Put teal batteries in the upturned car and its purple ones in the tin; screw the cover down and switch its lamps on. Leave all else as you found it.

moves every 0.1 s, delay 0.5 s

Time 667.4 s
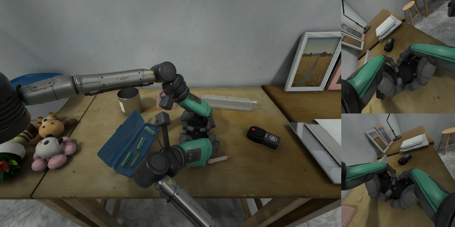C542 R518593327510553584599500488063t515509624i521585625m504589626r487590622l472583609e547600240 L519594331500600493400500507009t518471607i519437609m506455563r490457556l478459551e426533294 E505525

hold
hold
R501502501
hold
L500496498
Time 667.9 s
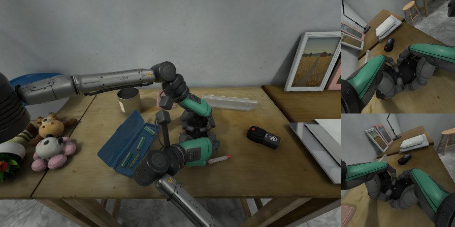C542 R518593327510555583599500488063t516509624i521585625m504589626r487589622l472583609e547600240 L519593331500600493400500507009t518471608i519437609m506455563r490457556l478459551e426533294 E505525

R501502501498500499500e503498505
Re504498507 L500495498
R501502501498500500500
hold
hold
hold
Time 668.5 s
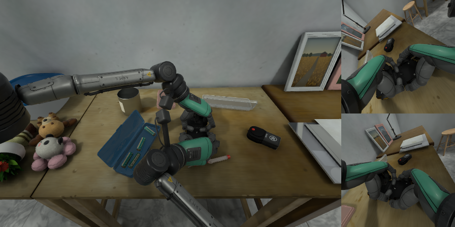C542 R518593328510555583599500488063t516509624i521585625m504589626r487589622l472583609e547600241 L519593331500600493400500507009t518471608i519437609m506455563r490457556l478459551e426533294 E505525

R501503502498500500500
L500495499
R501502501498500500500 Lt502488493i501513491
hold
hold
L500497499
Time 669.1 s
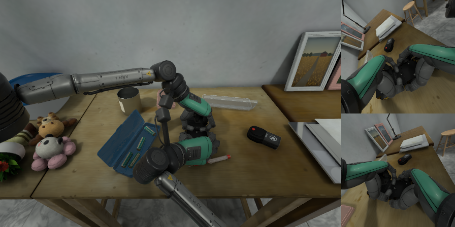C542 R518593327510556582599500488063t516509624i521585625m504589626r487589622l472583609e548599242 L519593331499600493400500507009t518471608i519437609m506455563r490457556l478459551e426533294 E505525

hold
L500500499
R500500500501500499500 L500499498
R500500500502500499500
R500501500502500500500 L500498498
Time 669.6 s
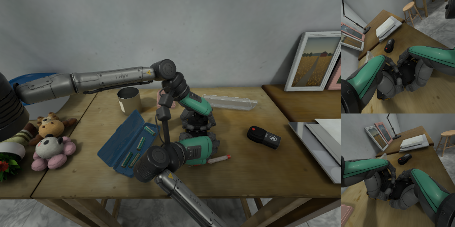C542 R518593328509558581599500488063t516509624i521585625m504588626r487589622l472583609e547599242 L519592331500600493400500508010t517471607i518437609m506455563r490457556l478459551e426532294 E505525

R500501500502500500500 L500497498
R500501500502500500500 L500496498
L500496499
R500500500501500500500
hold
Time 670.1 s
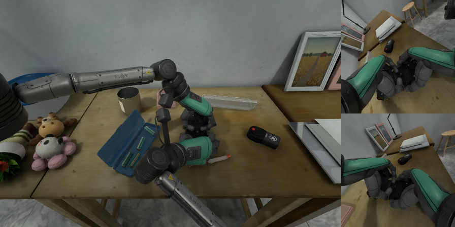C542 R518593328510557582599499489062t516509624i521585625m504588626r487589622l472583609e548599242 L519592330500600493400500508010t519471607i518437608m506455563r490457556l478459551e426532294 E505525

hold
L500496500
L500492500
L500488501
L500487502
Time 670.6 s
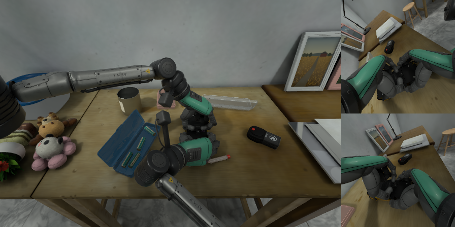C542 R518593328510554583599500489062t516509624i521585625m504588626r487589622l472583609e548600242 L519590329500600493400500508010t519471607i518437608m506455563r490457556l478459551e425531294 E505525

L500486503
L500487503
L500491502
Lt499488493i503513493
hold
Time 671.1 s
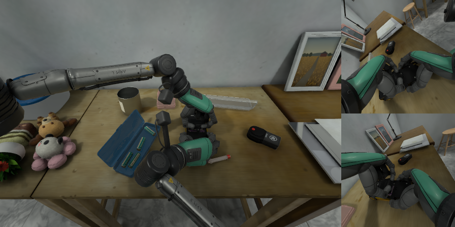C542 R518593328510554584599500489062t516509624i521585625m504588626r487589622l472583609e548600241 L519588330500600493400500508010t519471607i518437608m506455563r490457556l478459551e425530294 E505525

hold
Rt500513499i500494500m500495499r500498500 L498495508
Rt500499500i500499500m500499500r500499500 L495491516
Ri500501500m500501500r500501500l500501500 L490489521
Rt500499500i500502500m500501500r500502500l500502500 L485492521
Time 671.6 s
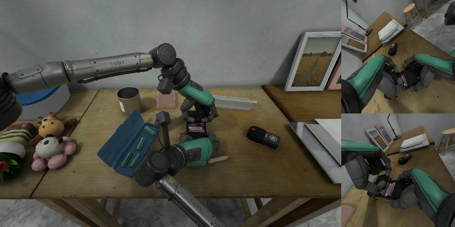C542 R518593328510554584599500489062t516509624i521585625m504588626r487589622l472583609e548600241 L519583331500600493400500508010t519471607i518437608m506455563r490457556l478459551e425528294 E505525

Rt500499500i500502500m500502500r500503500l500503500 L480493521
R500500500t499498500i500503500m500503500r500503500l500503500 L477494521
Rt499490500i500508500m500508500r500508500l500510498 L476495521
Rt499488500i500510500m500509500r500509500l500513496 L477495520
Rt499492500m500505499r501506500l500509497 L477495520
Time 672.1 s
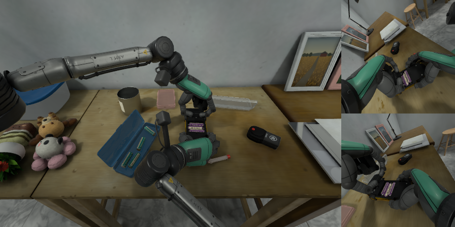C542 R518593328510554584599500489066t516507624i521586625m504589626r487590622l472584609e548600241 L517580336499600493400500508010t518471607i519437608m506455563r490457556l478459551e427528294 E505525

Rm500500499r501500500 L479495519
Rm500499500 L486497513
hold
hold
hold
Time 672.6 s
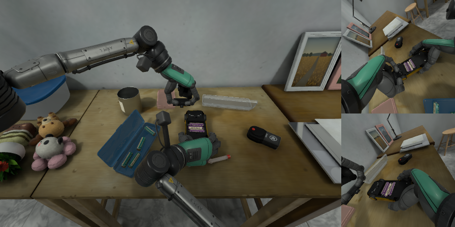C542 R518593328510554584599500489084t515498624i521595626m504598626r487599622l472596607e549600241 L507577347500600493400500508010t518471607i519437608m506455563r490457556l478459551e426528294 E505525

R499489498
R498478496501499500500
R500468493501497500500
R504466491501494500500e499501496
R514465491501490500500
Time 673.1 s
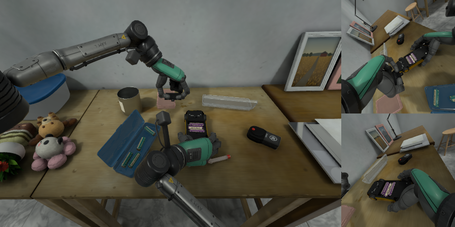C542 R518593328510554584599500489088t515495624i521598625m504598626r488599622l472599605e548600241 L501576352499600493400500508010t518471607i519437608m506455563r490457556l478459551e427528294 E505525

R523468493502487500500
R538479502504486500500
R548493511506487501500
R554500517507488501500e559499474
R553500517507488500500e560493474
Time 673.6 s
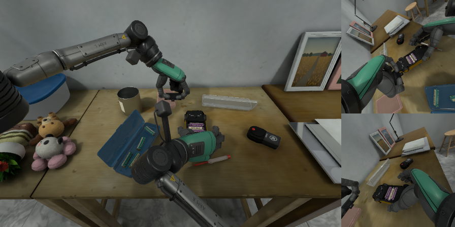C542 R518583325506553584600500493088t515495624i521598625m504598626r488599622l472599605e548599242 L501576352499600493400500508010t518471607i519437608m506455563r490457556l478459551e428528294 E505525

R547496514505488493500e557487479
R539493511503488484500
R529488508500489476500
R522487505499490472500
R516485503498492470500e534477503
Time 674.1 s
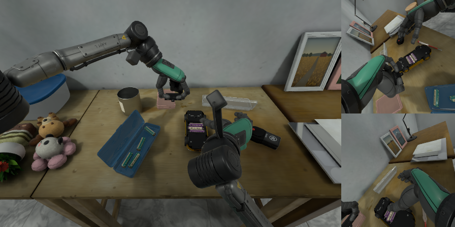C542 R536574328486547587599501516088t515495624i521598625m504598626r488599622l472599605e568601234 L501577352499600493400500508010t518471607i519437608m506455563r490457556l478459551e427529294 E505525

R513485502498492469500e532475504
R511484501498492469500e530474503
R511485501498492469500e528473501
R510485501497493469500e527471500
R510485500497492470500
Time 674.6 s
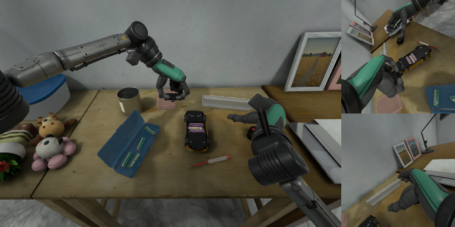C542 R555570333482550585589472535088t515495624i521598625m504598626r488599622l472599605e592592227 L501577352499600493400500508010t518471607i519437608m506455563r490457556l478459551e427529294 E505525

R510483498495491471500
R510482497491489472500
R509477498485488477500
R507474496479488484500
R504473486474489493500
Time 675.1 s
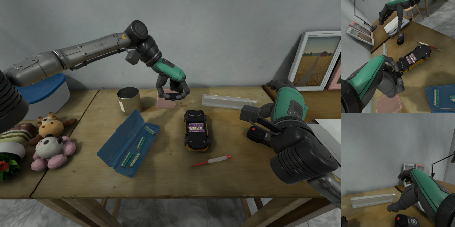C542 R561563334501559581557434548088t515495624i521598625m504598626r488599622l472599605e607579228 L501576352499600493400500508010t518471607i519437608m506455563r490457556l478459551e427528294 E505525

R500474476471490500500
R498475472469491503500
R497477473469491504500e497482526
R496478476469491504500e493483533
R497479480470491504500e489485537
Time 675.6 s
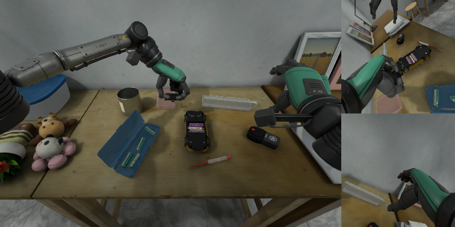C542 R566554332514572569515430570088t515495624i521598625m504598626r488599622l472599605e619560228 L501577352499600493400500508010t518471607i519437608m506455563r490457556l478459551e427529294 E505525

R497485487480494502500
hold
R499500499498500500500
hold
hold
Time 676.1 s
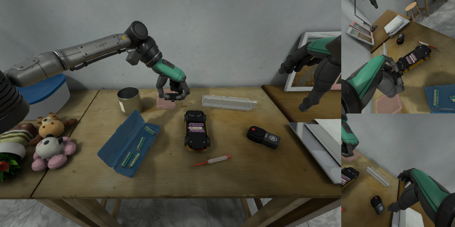C542 R565542319503596526503474596088t515495624i521598625m504598626r488599622l472599605e620548237 L501576352499600493400500508010t518471607i519437608m506455563r490457556l478459551e427528294 E505525

R500500500 Lt501487493i500513493
L499500497
L496502481502500500500
L493504464504500500500
L490505453505500499500
